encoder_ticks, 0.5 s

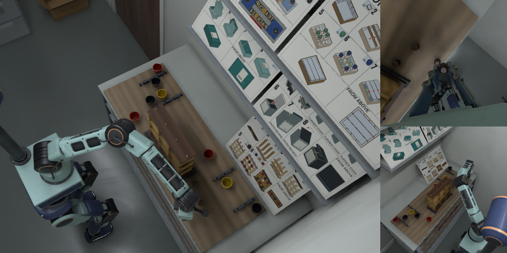R joints 21 56 -54 76 46 70 142, 409 -465 114, 1 0 -100, -63 -77 0, 22. Torso joints 373. Base. Camera 151 -699 1744, 28 32 -90, 84 -54 7
2290,2690,1435,2909,2572,2842,3659,22,373,0,0,2048

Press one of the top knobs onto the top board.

2103,2510,1376,3097,2467,2832,3530,13,373,0,0,2048
